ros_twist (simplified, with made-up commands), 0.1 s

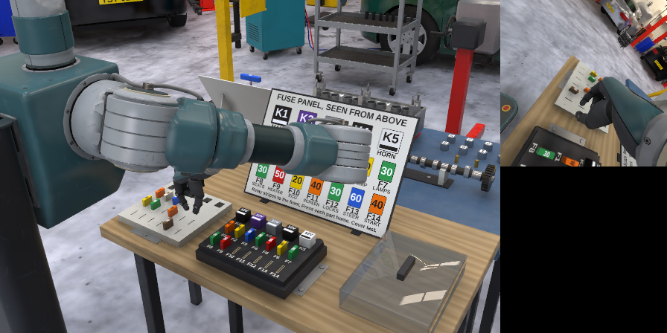R 388 81 949, -1 1 -100, 1 100 1, 5, tips 15 33 124, 16 62 126, 6 44 69, -10 41 63, -21 40 57. Base. Camera -364 -674 1610, 70 53 -47, 59 -81 -4

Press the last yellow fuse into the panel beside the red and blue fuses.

twist: {linear: {x: 0.039, y: 0.241, z: -0.004}, angular: {x: 0.00, y: 0.00, z: 0.00}}
gripper: {position: 0.005}
thumb: {thumb_x: 0.000, thumb_y: 0.000, thumb_z: 0.000}
index: {index_x: 0.000, index_y: 0.000, index_z: 0.000}
middle: {middle_x: 0.000, middle_y: 0.009, middle_z: 0.008}
ring: {ring_x: 0.000, ring_y: 0.000, ring_z: 0.000}
little: {little_x: 0.000, little_y: 0.000, little_z: 0.000}
cmd_vel: {linear: {x: 0.000, y: 0.000}, angular: {z: 0.00}}
